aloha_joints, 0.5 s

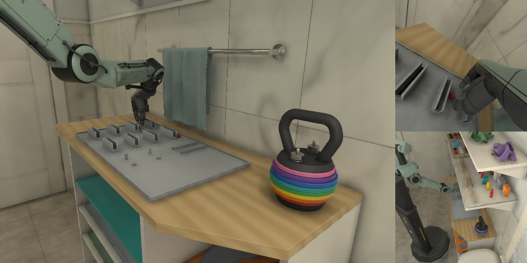R joints 19 40 51 35 -70 -63, 769 -108 51, 4 3 -100, 79 62 5, 21, tips 20 29 148, 20 84 150, 8 53 89, -13 48 80. Torso joints 642. Base. Camera -331 -515 345, 95 13 -29, 14 -99 1
[0.332, 0.692, 0.891, 0.606, -1.225, -1.104, 0.18, 0.020, 0.029, 0.148, 0.020, 0.084, 0.150, 0.008, 0.053, 0.089, -0.013, 0.048, 0.080, 0.642, 0.000, 0.000, 0.000]

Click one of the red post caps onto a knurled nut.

[0.327, 0.676, 0.862, 0.615, -1.186, -1.127, 0.14, 0.020, 0.032, 0.148, 0.020, 0.080, 0.150, 0.008, 0.052, 0.089, -0.013, 0.048, 0.080, 0.642, 0.000, 0.000, 0.000]
